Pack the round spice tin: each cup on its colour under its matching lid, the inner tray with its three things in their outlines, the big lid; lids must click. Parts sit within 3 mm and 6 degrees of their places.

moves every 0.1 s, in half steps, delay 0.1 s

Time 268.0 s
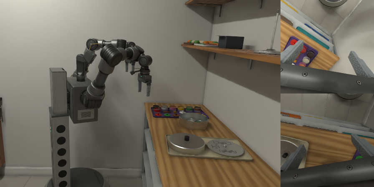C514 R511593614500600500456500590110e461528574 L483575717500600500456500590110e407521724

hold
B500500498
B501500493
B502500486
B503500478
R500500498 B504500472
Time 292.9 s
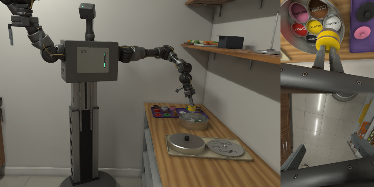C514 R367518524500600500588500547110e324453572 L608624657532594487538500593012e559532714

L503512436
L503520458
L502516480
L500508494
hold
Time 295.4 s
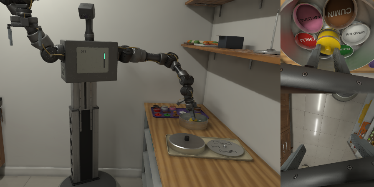C514 R366518523500600500588500547110e324453572 L609645647532594487538500593030e564543701

L490454520500494500500
L471444547500488500500
L454452575500484500500
Re502500500 L444470595500482500500e464448573
L440488601500482500500
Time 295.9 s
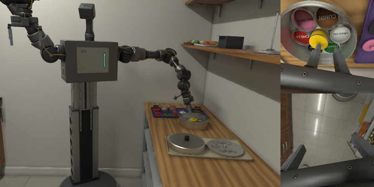C514 R366518523500600500588500547110e324453572 L602635660533594490528500596030e559533713

L440500603500482500500
L440510603500482500500
L442522599500482500500
L444536593500484500500
L459556567500486502500
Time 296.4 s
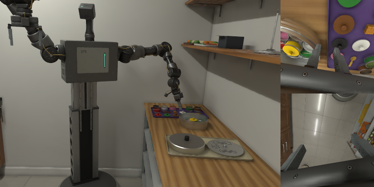C514 R366518523500600500588500547110e324453572 L587638684535594495513500599030e551523725

L477572542500490502500
L492570516
L498554504
L500530498
hold
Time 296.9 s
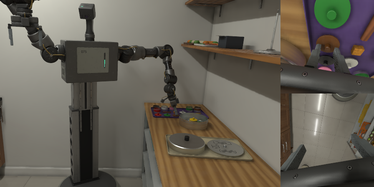C514 R367518523500600500588500547110e324453572 L584652690534594497509500600030e555529720

hold
hold
hold
L502500500500500500470
hold
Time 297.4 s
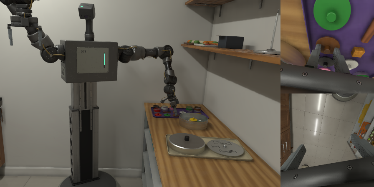C514 R366518523500600500588500547110e324453572 L584652690534594497509500600030e555529720

hold
hold
hold
hold
L502486502500498500500
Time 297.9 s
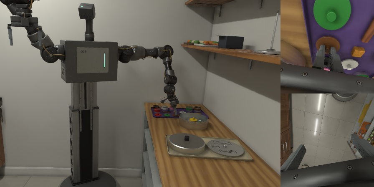C514 R366518523500600500588500547110e324453572 L584652690534594497509500600013e555529720

L506462504500496500500
L522442514500492500500e473468535
L543434533500490500500e469464537
L565440549500488500500
L581454560500488500500
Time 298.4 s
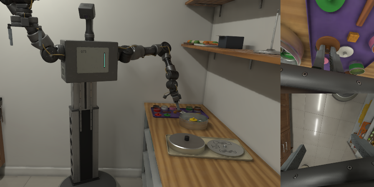C514 R366518523500600500588500547110e324453572 L592640696534594499503500600013e550522727

L591470564500486500500
L593482566502486500500
L593488568502486498500
L591492568502486498500
L591496566500486498500
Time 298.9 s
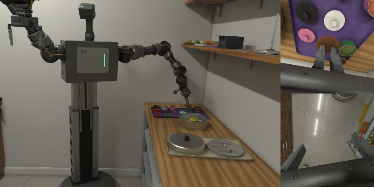C514 R367518523500600500588500547110e324453572 L614635712534594503491500600013e551523725

L591498568500486500500
L589500566500488500500
L583502560502488498500
L567508547502490498500
L545516533500492498500
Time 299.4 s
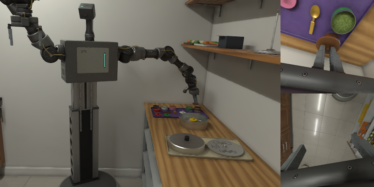C514 R367518523500600500588500547110e324453572 L635635727533594507481500598013e558534715

L526516519
hold
L502502502
hold
hold
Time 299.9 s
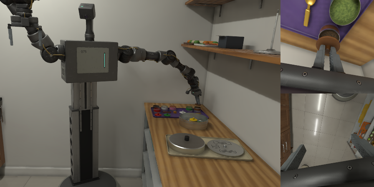C514 R367518523500600500588500547110e324453572 L638638729534594507479500598013e560539712

L500514502
L502530504
L502536502502500500500
L502534500
L502534500
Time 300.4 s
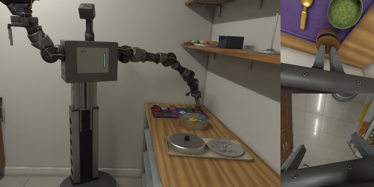C514 R367518523500600500588500547110e324453572 L638643730534594508479500598013e561543709

L502536502
L498534500
hold
L500536498
L500534498
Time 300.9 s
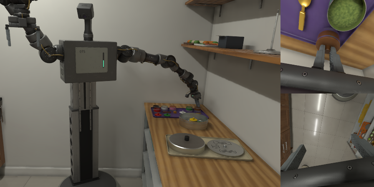C514 R365519523500600500588499547110e324453572 L639645730536593508479500598013e561548707

hold
L500518498
L502490498500500506500
L498452494
L494408490500504502500
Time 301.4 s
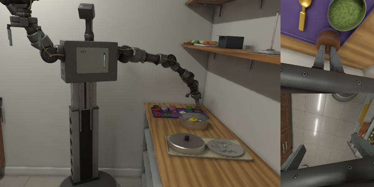C514 R367518524500600500588500547110e324453572 L639642730534594508479499598013e561543709

L475396465498508500500
L453412433498514500500
L442442409500516500500
L442468399500516502500
L442488393500516502500
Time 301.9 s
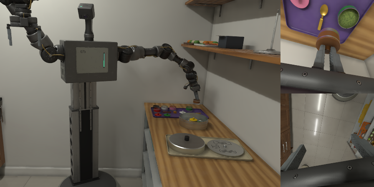C514 R366518523500600500588500547110e324453572 L629624714535594505488499599013e554526722

L442496393500516502500
L438498391500516500500
L434496393498514500500
L434498393498514500500
L436500395500516500500
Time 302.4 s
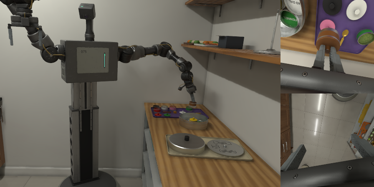C514 R366518523500600500588500547110e324453572 L614623688535594500501500600013e553524723

L440502395500516500500
L440502395500516502500
L440502397500514502500
L444502403500514500500
L454510423500512500500
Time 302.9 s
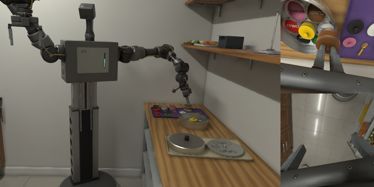C514 R367518523500600500588500547110e324453572 L599624662534594496514499599013e558529716

L467520445500508500500
L483522472500506500500
L492514488
hold
hold
